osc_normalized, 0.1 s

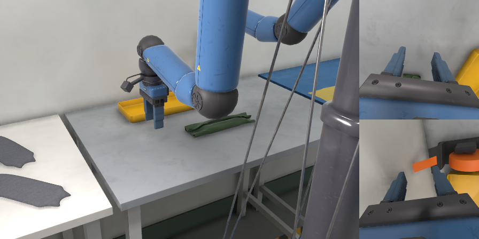R 719 -171 160, 50 -5 -87, -86 8 -50, 56. L 410 214 80, 0 0 -100, 100 -3 0, 56. Base. Camera -506 643 574, 78 -44 -44, -49 -87 0

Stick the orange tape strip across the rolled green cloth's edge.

[0.003, -0.004, -0.003, 0.000, 0.000, 0.000, -0.20, 0.000, 0.000, 0.000, 0.000, 0.000, 0.000, -0.20, 0.000, 0.000, 0.000]
